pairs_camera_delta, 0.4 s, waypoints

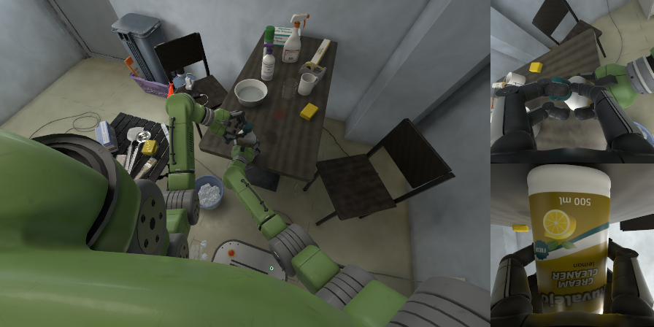R 14 -108 871, 22 -64 74, -97 -21 12, 44, tips 19 -32 144, 18 28 145, -18 19 142, -18 -15 141. L -5 -122 742, 77 22 60, -34 93 11, 0, tips 0 4 148, 18 -11 108, -18 -11 108, -18 11 109. Camera 795, 0 -48 -88

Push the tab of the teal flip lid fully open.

R: position x=-1 y=+3 z=+1 rotation rx=+0.0 ry=+0.0 rz=+0.0 grip=-15 thumb thumb_x=+0 thumb_y=+27 thumb_z=-8 index index_x=+0 index_y=-42 index_z=-19 middle middle_x=+0 middle_y=-35 middle_z=-15 ring ring_x=+0 ring_y=+23 ring_z=-8 | L: position x=+1 y=-9 z=-12 rotation rx=+0.1 ry=+0.0 rz=-0.1 thumb thumb_x=+1 thumb_y=-6 thumb_z=-3 index index_x=+0 index_y=+0 index_z=+0 middle middle_x=+0 middle_y=+0 middle_z=+0 ring ring_x=+0 ring_y=-1 ring_z=-1
